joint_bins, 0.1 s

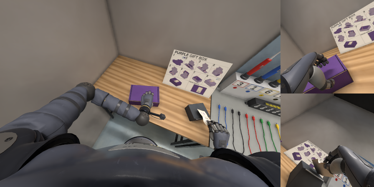R joints -49 22 16 95 11 53 14, 298 -410 129, 92 -1 -40, 40 8 91, 0, tips 15 44 124, 21 54 125, 4 51 125, -12 47 121, -28 50 109. L joints 56 15 -115 108 -17 -89 119, 434 -48 117, 43 -20 -88, -90 1 -44, 56, tips 15 -12 124, 21 -82 125, 4 -83 125, -13 -83 122, -27 -85 109. Torso joints 828. Base. Head 5 59. Camera 118 6 723, 52 4 -86, 9 -100 0

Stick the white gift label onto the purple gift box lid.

119 128 133 139 130 125 129 0 128 128 128 128 128 128 128 128 128 128 128 128 128 128 128 128 128 128 128 128 128 128 147 128 128 128 128 128 128 128 128 128 128 128 128 128 128 128 128 128 128 128 128 128
